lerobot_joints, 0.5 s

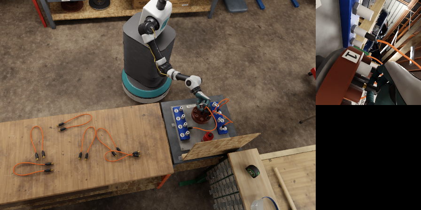R joints 57 16 74 -20 -45 -52, 739 -480 990, 42 -88 -23, 91 41 6, 0, tips 14 38 104, 18 62 108, 7 45 62, -10 43 56, -22 42 51. Torso joints 202. Base. Camera 738 -1281 2387, -18 42 -89, 83 55 10
{"j1.pos": 56.6, "j2.pos": 15.8, "j3.pos": 74.3, "j4.pos": -19.6, "j5.pos": -44.6, "j6.pos": -51.6, "grip.pos": 1, "thumb_x.pos": 13.9, "thumb_y.pos": 38.4, "thumb_z.pos": 104.2, "index_x.pos": 18.3, "index_y.pos": 62.2, "index_z.pos": 107.7, "middle_x.pos": 6.7, "middle_y.pos": 45.4, "middle_z.pos": 62.5, "ring_x.pos": -9.9, "ring_y.pos": 42.9, "ring_z.pos": 55.9, "little_x.pos": -22.0, "little_y.pos": 41.9, "little_z.pos": 50.6, "t1.pos": 201.9, "forward.pos": 0.0, "left.pos": 0.0, "turn_left.pos": 0.0}

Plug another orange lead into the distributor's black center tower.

{"j1.pos": 56.7, "j2.pos": 15.6, "j3.pos": 74.3, "j4.pos": -19.9, "j5.pos": -44.6, "j6.pos": -51.6, "grip.pos": 0, "thumb_x.pos": 22.3, "thumb_y.pos": 62.9, "thumb_z.pos": 84.2, "index_x.pos": 26.1, "index_y.pos": 29.2, "index_z.pos": 82.8, "middle_x.pos": 6.8, "middle_y.pos": 45.5, "middle_z.pos": 62.4, "ring_x.pos": -10.0, "ring_y.pos": 43.2, "ring_z.pos": 55.8, "little_x.pos": -21.6, "little_y.pos": 41.9, "little_z.pos": 50.5, "t1.pos": 202.3, "forward.pos": 0.0, "left.pos": 0.0, "turn_left.pos": 0.0}
